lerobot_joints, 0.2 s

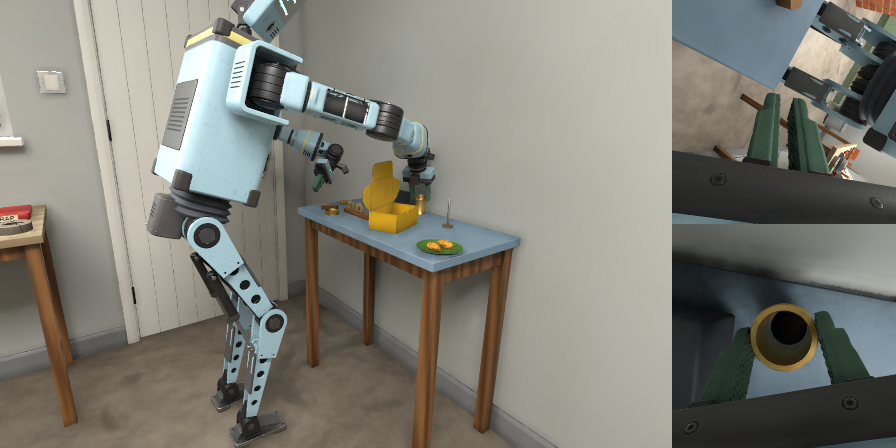R joints 94 22 -94 53 79 -52 12, 684 -187 817, 34 14 -93, 39 -92 0, 49. L joints 85 29 -90 61 121 -97 -33, 426 172 822, -70 -37 -61, -53 -29 79, 9. Torso joints 459. Base. Camera -427 -1267 1140, 53 80 -28, 83 -55 0
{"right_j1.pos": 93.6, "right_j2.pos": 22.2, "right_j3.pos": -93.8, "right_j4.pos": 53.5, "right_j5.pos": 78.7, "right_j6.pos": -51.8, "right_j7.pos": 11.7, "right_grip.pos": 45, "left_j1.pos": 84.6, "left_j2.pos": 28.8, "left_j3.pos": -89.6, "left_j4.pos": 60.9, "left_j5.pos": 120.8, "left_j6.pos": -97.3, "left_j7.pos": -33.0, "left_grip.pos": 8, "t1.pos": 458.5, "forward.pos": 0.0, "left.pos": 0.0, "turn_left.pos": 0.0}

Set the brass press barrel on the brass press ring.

{"right_j1.pos": 93.8, "right_j2.pos": 22.3, "right_j3.pos": -93.8, "right_j4.pos": 53.8, "right_j5.pos": 78.6, "right_j6.pos": -52.0, "right_j7.pos": 11.9, "right_grip.pos": 36, "left_j1.pos": 84.6, "left_j2.pos": 28.8, "left_j3.pos": -89.6, "left_j4.pos": 60.9, "left_j5.pos": 120.8, "left_j6.pos": -97.3, "left_j7.pos": -33.0, "left_grip.pos": 8, "t1.pos": 458.5, "forward.pos": 0.1, "left.pos": 0.0, "turn_left.pos": 0.0}
